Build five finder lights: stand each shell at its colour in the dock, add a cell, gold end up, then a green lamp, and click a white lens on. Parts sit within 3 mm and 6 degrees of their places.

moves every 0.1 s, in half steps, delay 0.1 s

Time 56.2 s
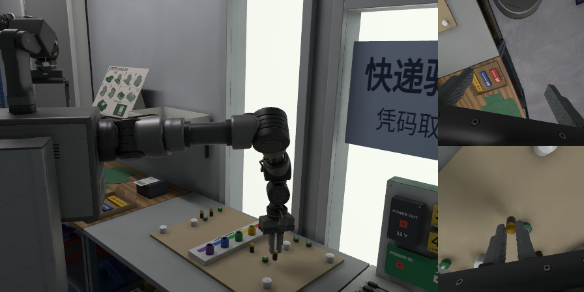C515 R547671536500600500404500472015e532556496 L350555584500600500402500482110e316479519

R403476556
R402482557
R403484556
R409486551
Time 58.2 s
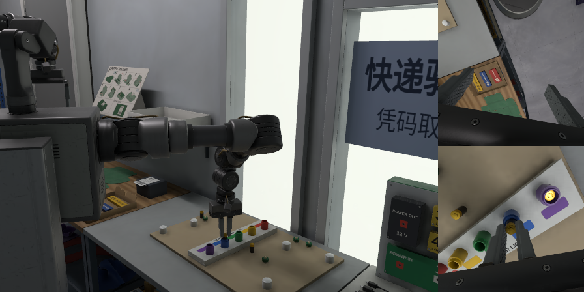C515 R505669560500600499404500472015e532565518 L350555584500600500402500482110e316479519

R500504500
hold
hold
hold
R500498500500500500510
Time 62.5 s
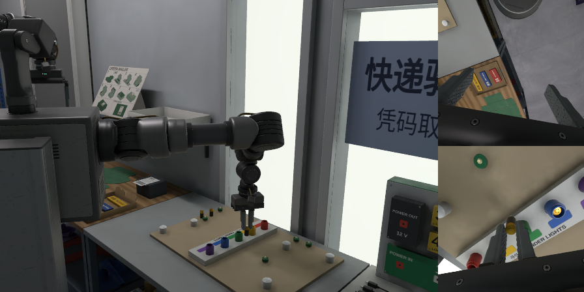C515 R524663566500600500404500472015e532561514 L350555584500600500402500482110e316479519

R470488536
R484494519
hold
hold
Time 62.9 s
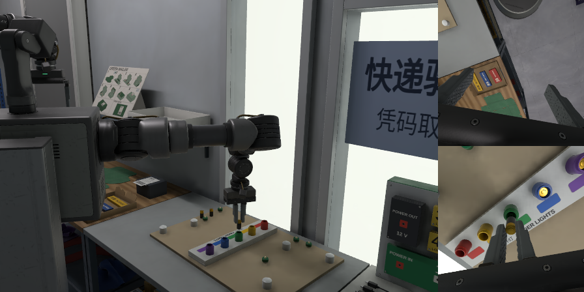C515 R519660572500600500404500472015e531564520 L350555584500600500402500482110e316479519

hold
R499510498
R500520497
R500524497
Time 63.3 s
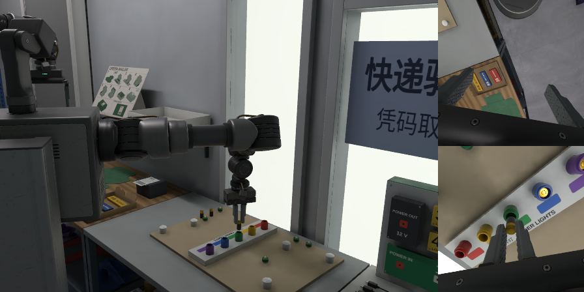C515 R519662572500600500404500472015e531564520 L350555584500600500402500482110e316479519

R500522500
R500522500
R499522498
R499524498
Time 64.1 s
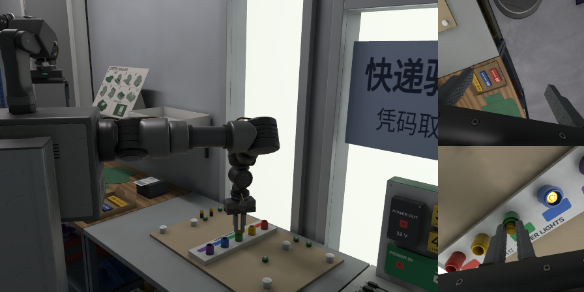C515 R519670572500600500404500472015e531567523 L350555584500600500402500482110e316479519

hold
hold
R500500500500500500510
hold
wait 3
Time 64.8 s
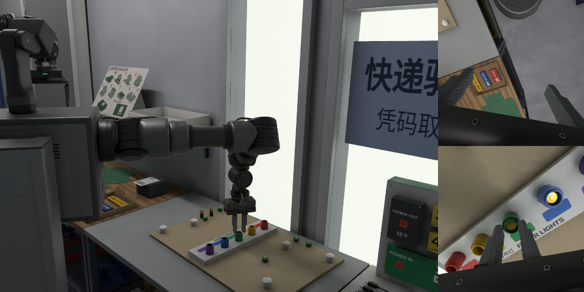C515 R519671572500600500404500472025e531567523 L350555584500600500402500482110e316479519

hold
R495494507
R487486519
R474486541
R459494563
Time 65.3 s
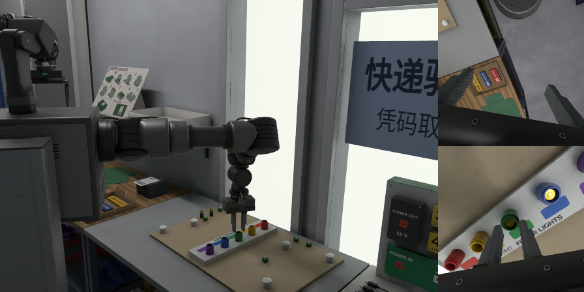C515 R518669573500600500404500472025e530567524 L350555584500600500402500482110e316479519

R451502581500500500505
R446506585
R446506585e464528581
R448506584
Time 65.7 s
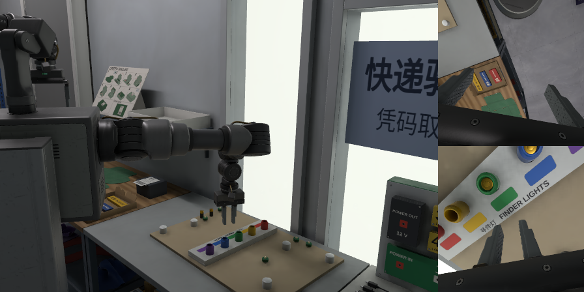C515 R508669589500600500404500472025e526574537 L350555584500600500402500482110e316479519

R448506584
R447506582
R448506584
R446506585
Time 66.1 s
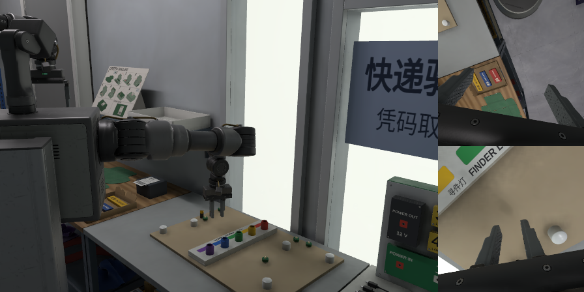C515 R497670607500600500404500472030e516579554 L350555584500600500402500482110e316479519

R448508581
R453506574
R461504562
R471502549
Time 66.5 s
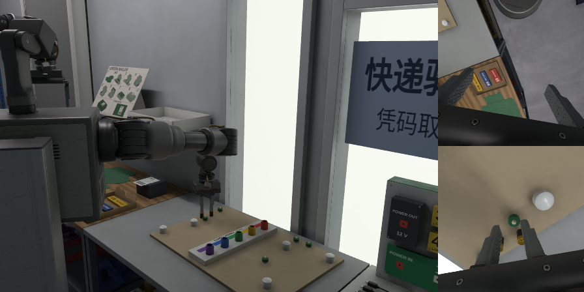C515 R486672624500600499404500472030e502583570 L350555584500600500402500482110e316479519

R482502531
hold
hold
hold
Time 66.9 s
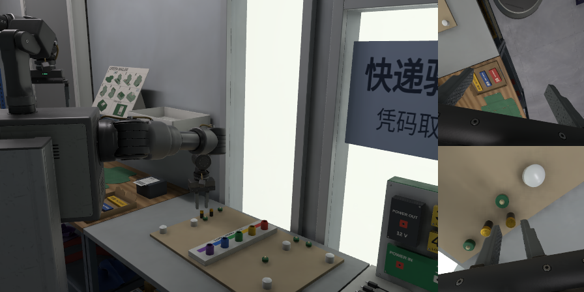C515 R482673631500600500404500472030e494584576 L350555584500600500402500482110e316479519

hold
R500514500
R498526501
R497524500
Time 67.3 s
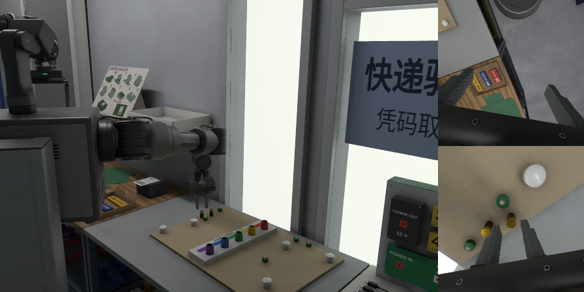C515 R482673631500600500404500472030e494584576 L350555584500600500402500482110e316479519

R500516500
hold
hold
hold
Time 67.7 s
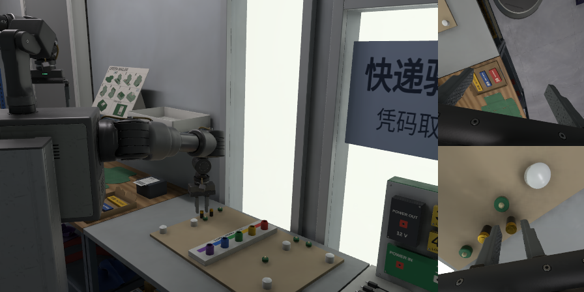C515 R482678631500600500404500472030e492586577 L350555584500600500402500482110e316479519

R500500500500500500480
hold
hold
R499500498
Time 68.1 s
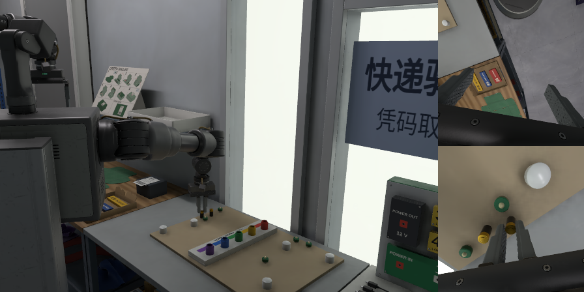C515 R482677631500600500404500472015e492586577 L350555584500600500402500482110e316479519

R499486498
R499462498
R512446490e528458487
R535446467e551450470
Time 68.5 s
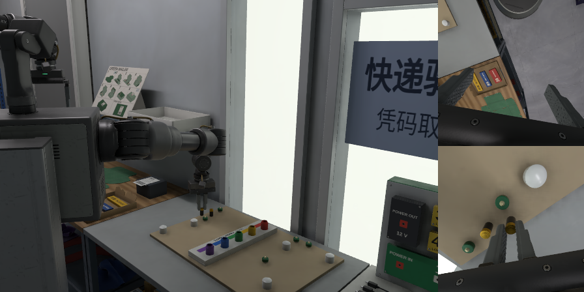C515 R482673631500600500404500472015e494585576 L350555584500600500402500482110e316479519

R558458445e568452447
R571476432e572468433
R578486425e570478428
R580490424
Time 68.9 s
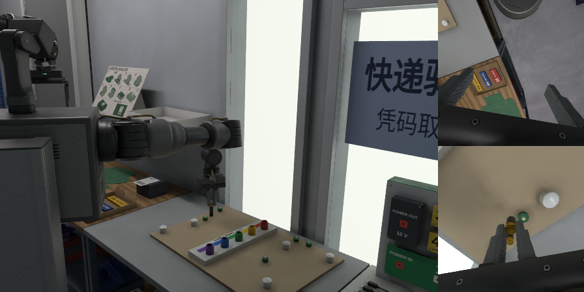C515 R495665619500600500404500472015e507575567 L350555584500600500402500482110e316479519

R578490425
R577490427
R577490427
R578490425
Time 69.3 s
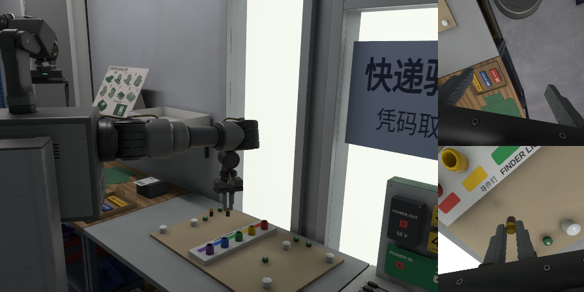C515 R512663603500600500404500472015e519572550 L350555584500600500402500482110e316479519

R575490428
R569490433
R555492445
R545494457
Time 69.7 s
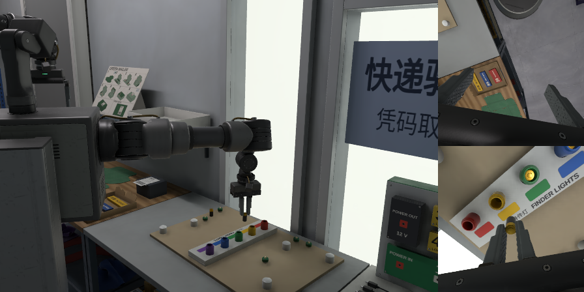C515 R527661589500600500404500472015e527569534 L350555584500600500402500482110e316479519

R528496474
R514498488
hold
hold
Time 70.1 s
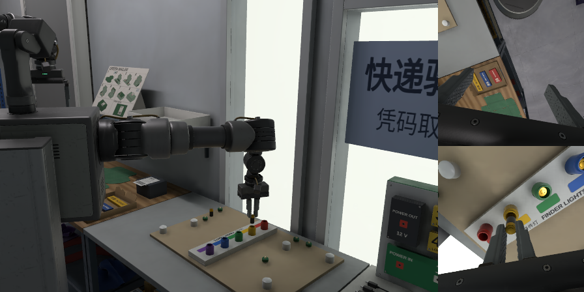C515 R532660584500600500404500472015e529568528 L350555584500600500402500482110e316479519

hold
R499510498
R499520498
R500522500
R498522501
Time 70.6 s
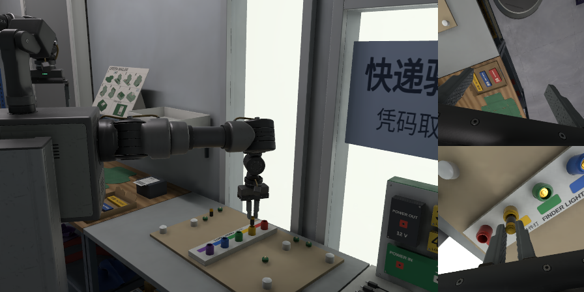C515 R532663584500600500404500472015e529568529 L350555584500600500402500482110e316479519

R500522500
R500522500
R500522500
R499520498
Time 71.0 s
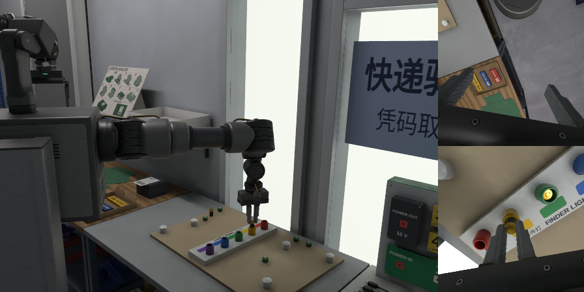C515 R532667584500600500404500472015e528569530 L350555584500600500402500482110e316479519

R499512498
R500504500
R500500500
hold
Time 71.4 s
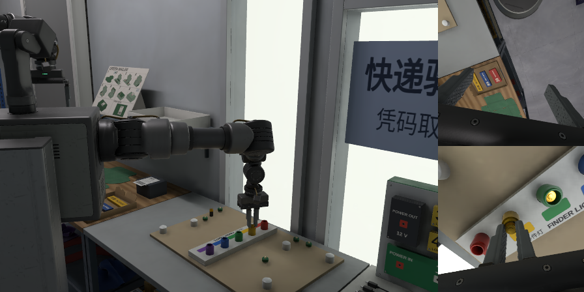C515 R532670584500600500404500472015e528570531 L350555584500600500402500482110e316479519

hold
hold
R500500500500500500510
hold
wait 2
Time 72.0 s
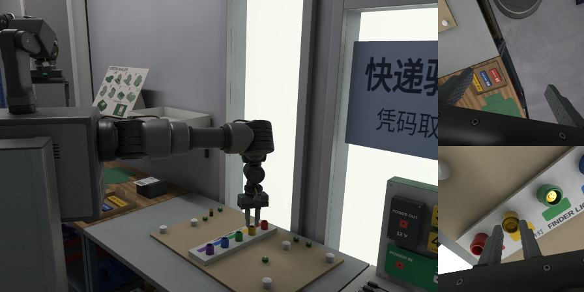C515 R532671584500600500404500472025e528570531 L350555584500600500402500482110e316479519

R494494508
R483484520
R467484541
R449494567
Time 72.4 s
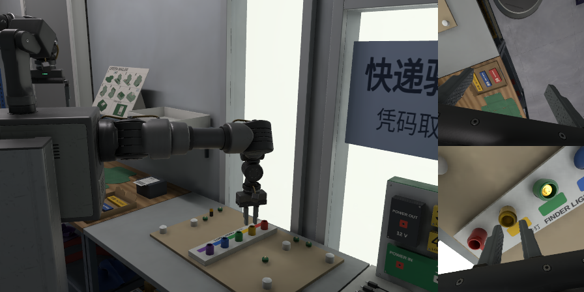C515 R530669587500600500404500472025e528570533 L350555584500600500402500482110e316479519

R437504583500500500505
R433508588
R432508590e451516584
R434508586
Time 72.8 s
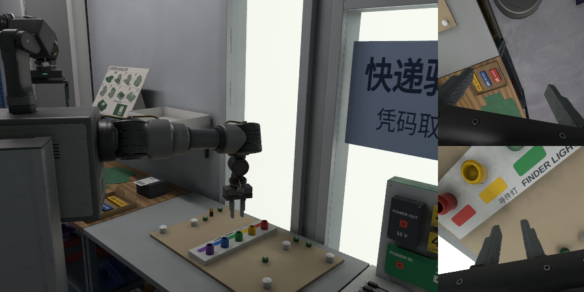C515 R517669604500600500404500472030e521574547 L350555584500600500402500482110e316479519

R432506587
R432508587
R435508584
R441508576
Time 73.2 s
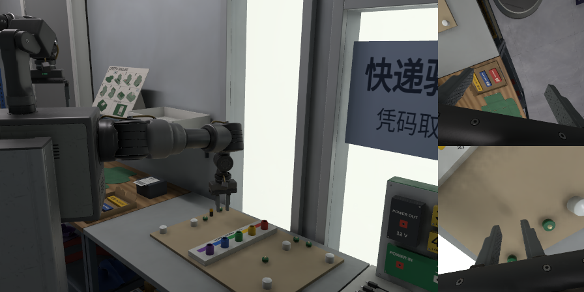C515 R503671623500600500404500472030e508578565 L350555584500600500402500482110e316479519

R451506563
R461504549
R476502531
R490500513
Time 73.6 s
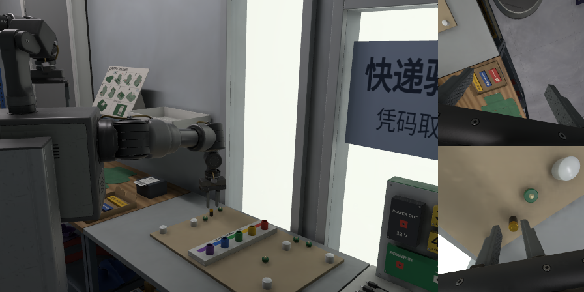C515 R493673635500600500404500472030e492581578 L350555584500600500402500482110e316479519

hold
hold
hold
R500512500
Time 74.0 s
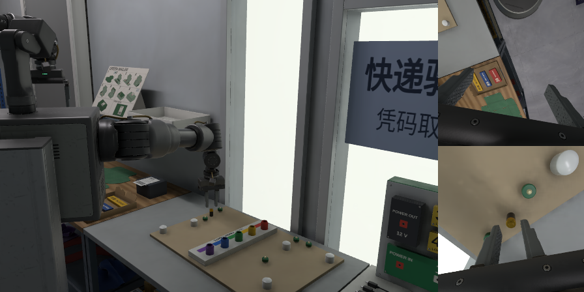C515 R492673636500600500404500472030e490581580 L350555584500600500402500482110e316479519

R500524500
R500526500
R500518500
R500508500
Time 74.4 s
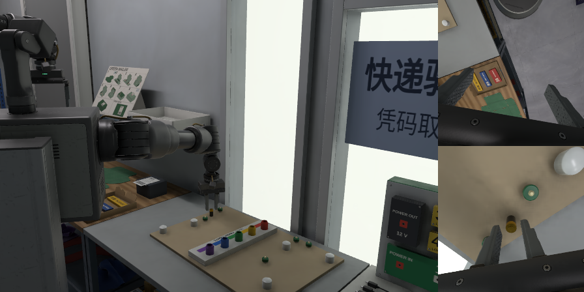C515 R492677636500600500404500472030e488584580 L350555584500600500402500482110e316479519

hold
hold
R500500500500500500480
hold
hold
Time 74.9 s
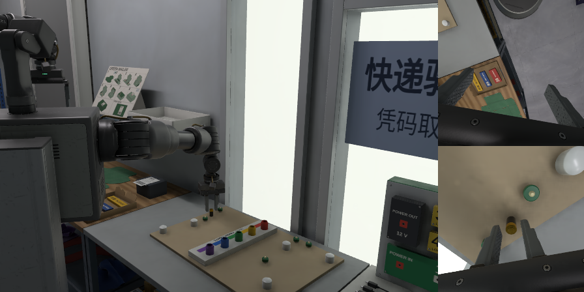C515 R493677636500600500404500472030e487584581 L350555584500600500402500482110e316479519

hold
hold
hold
R506490495
R520478483
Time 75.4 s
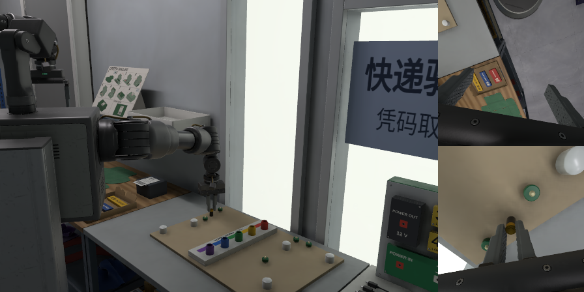C515 R493678636500600500404500472015e487584581 L350555584500600500402500482110e316479519

R542470466
R567470449
R585474436e579470438
R591476431
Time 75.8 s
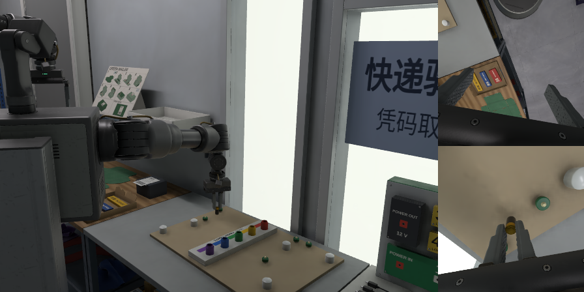C515 R501672630500600500404500472015e498581574 L350555584500600500402500482110e316479519

R588476430
R588476430
R588476430
R589476432
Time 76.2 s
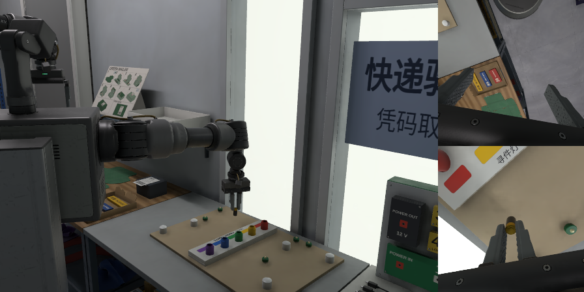C515 R520667615500600500404500472015e513575559 L350555584500600500402500482110e316479519

R585476436
R578478441
R565482450
R550486460
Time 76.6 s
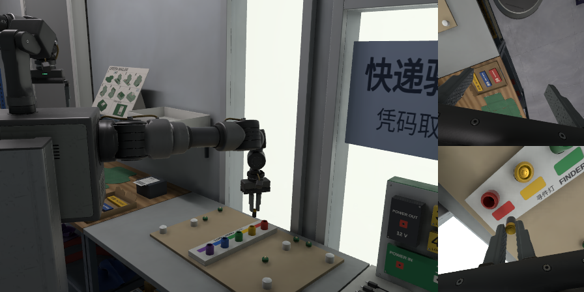C515 R536663603500600500404500472015e521572547 L350555584500600500402500482110e316479519

R533490474
hold
R502500499
hold
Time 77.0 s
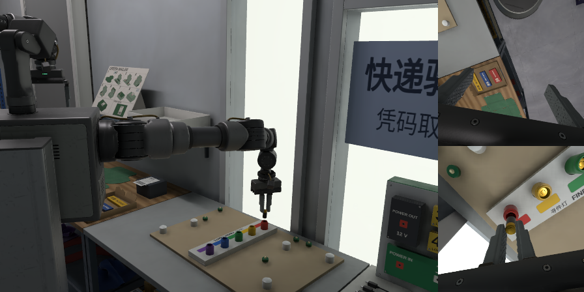C515 R546660595500600500404500472015e523571543 L350555584500600500402500482110e316479519

hold
R500510500
R500520500
R500522500
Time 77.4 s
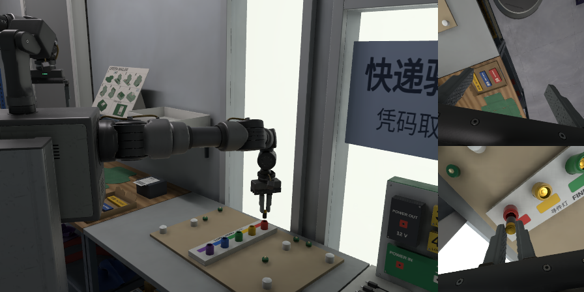C515 R546661596500600500404500472015e523571544 L350555584500600500402500482110e316479519

R500522500
R500522500
R500522500
R499522498
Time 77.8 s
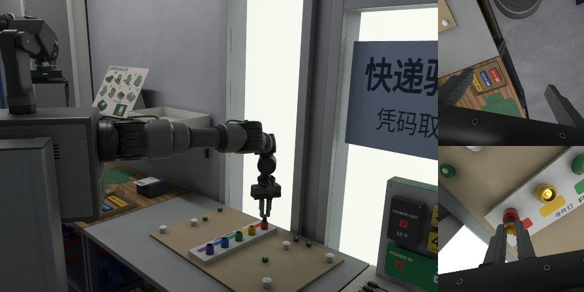C515 R546666596500600500404500472015e522573545 L350555584500600500402500482110e316479519

R499520498
R500512500
hold
hold
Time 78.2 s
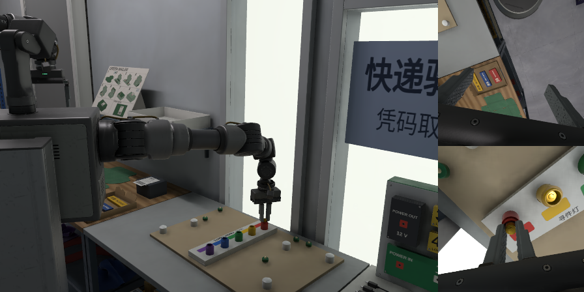C515 R546670596500600500404500472015e522575546 L350555584500600500402500482110e316479519

hold
hold
R500500500500500500510
hold
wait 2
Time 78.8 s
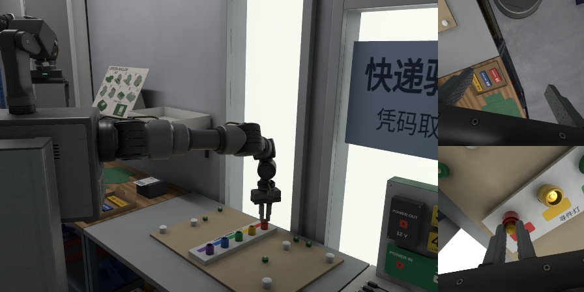C515 R546671596500600500404500472023e521575546 L350555584500600500402500482110e316479519

R502496499
R509490492
R523488483500502500500
R545496470500514500500
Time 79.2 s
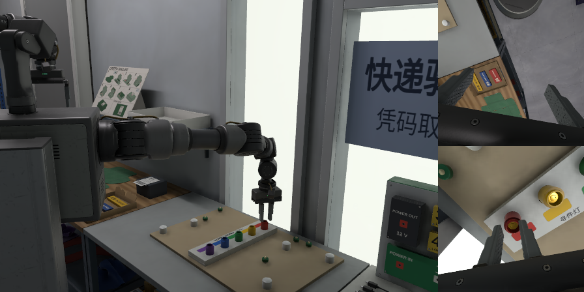C515 R547669595500600500404500472025e522575545 L350555584500600500402500482110e316479519

R563508460500528500512
R573516453500534500500
R573518453500536500500
R567518456500536500500e481530521
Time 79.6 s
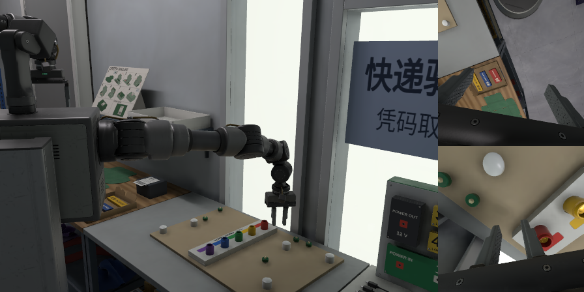C515 R561671586499600500400499492037e522577545 L350555584500600500402500482110e316479519

R561516461500536500500e472542532
R548510470500536497500e471550530
R536508477500532497500e479544515
R519504489500520500500
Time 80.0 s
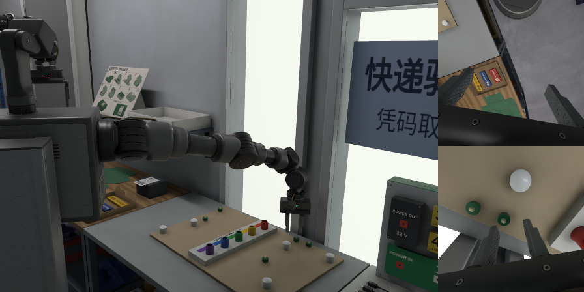C515 R573674578500600500402500518037e517586551 L350555584500600500402500482110e316479519

R507500496
hold
hold
R500518500
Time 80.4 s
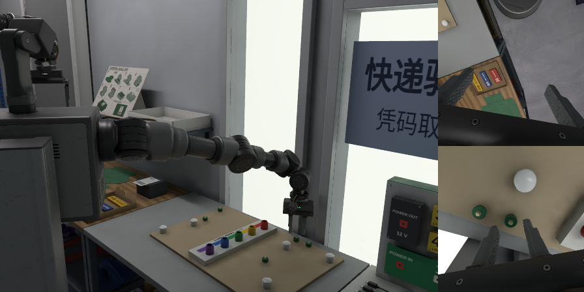C515 R574675577500600500403500524037e516589551 L350555584500600500402500482110e316479519

R500538500
R500538500
R500526500
hold
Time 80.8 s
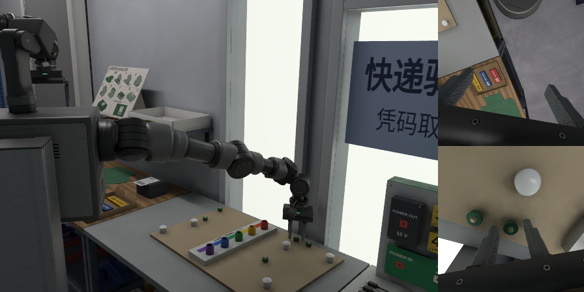C515 R575681577499600500403500524037e514593550 L350555584500600500402500482110e316479519

R500502500
hold
R500500500500500500480
R500500500
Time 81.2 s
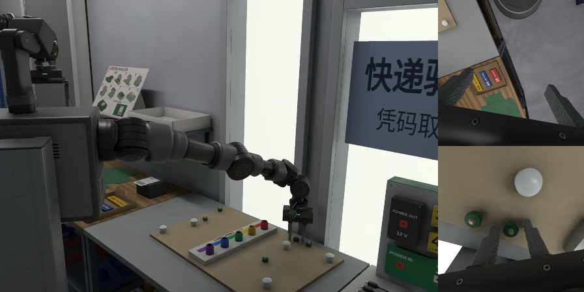C515 R574682577500600500403500524037e514594550 L350555584500600500402500482110e316479519

hold
hold
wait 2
R495490504
R485474510502500499500
